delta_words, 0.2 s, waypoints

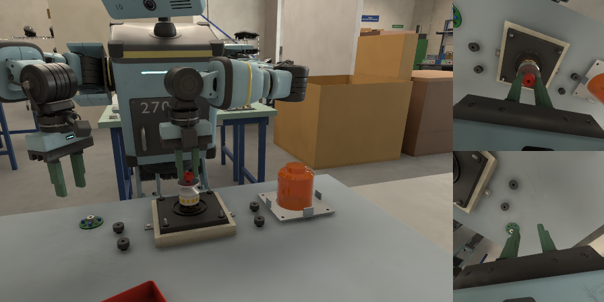R -324 259 568, 1 100 1, -37 1 -93, 37. L -95 273 664, 0 100 0, 94 0 34, 24. Base. Camera 404, 0 31 95, 100 1 0

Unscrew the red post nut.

R down 1 L left 1 ccw 29 close 24 B499500500
